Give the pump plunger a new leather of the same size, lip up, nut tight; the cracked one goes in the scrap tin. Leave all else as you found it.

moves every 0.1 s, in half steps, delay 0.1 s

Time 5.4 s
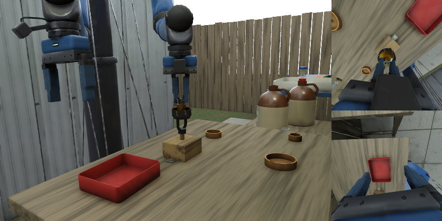C511 R446521392502600492412506546094e427481473 L510532442500600500400500495019e501468521

L500500502500406500500
L500500502500408500500
L500500502500414500529
L500500502500446500500
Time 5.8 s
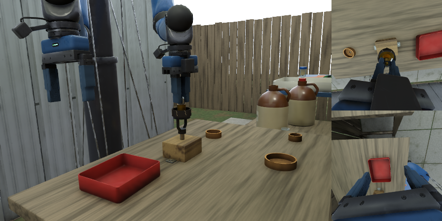C511 R446521392502600492412506547094e427481473 L510532442500600500421500438019e501468521

L502500502500480500500
hold
hold
hold
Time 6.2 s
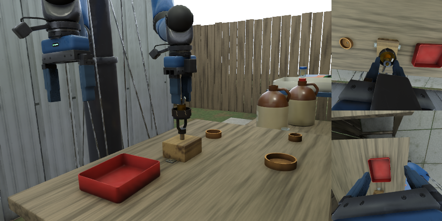C511 R446521392502600492412506546094e427481473 L510533442500600500433500426045e501468521

hold
hold
L465500504
L437500506
L440498493
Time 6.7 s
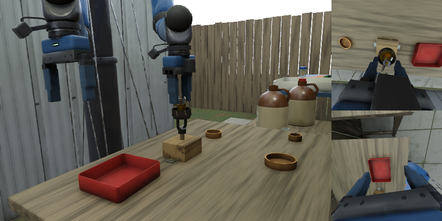C511 R446521392502600492412506546094e427481473 L507533442500600500433500426048e500469522

L459498473
L478498465
L497498463
L528498455
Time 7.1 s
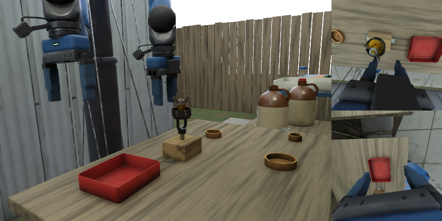C511 R446521392502600491412506546094e427481473 L498533438500600500433500426048e496466518

L553498448
L553498464
L539498491
L532500516
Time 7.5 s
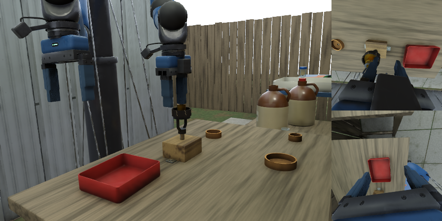C511 R446521392502600492412506547094e427481473 L507532429500600500433500426047e501457507

L530500532
L520500537
L503500537
L474500545
